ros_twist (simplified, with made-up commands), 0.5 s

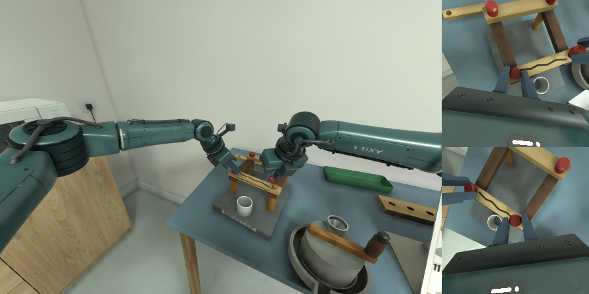R 538 -121 166, 40 10 -91, 26 -97 0, 26. L 605 -3 143, 29 -50 -81, -87 -49 0, 25. Base. Camera 120 8 476, 89 7 -45, 8 -100 0

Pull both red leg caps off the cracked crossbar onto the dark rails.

right_twist: {linear: {x: 0.015, y: 0.027, z: -0.052}, angular: {x: 0.00, y: 0.00, z: 0.00}}
right_gripper: {position: 0.000}
left_twist: {linear: {x: 0.000, y: 0.000, z: 0.000}, angular: {x: 0.00, y: 0.00, z: 0.00}}
left_gripper: {position: 0.000}
cmd_vel: {linear: {x: 0.000, y: 0.000}, angular: {z: 0.000}}
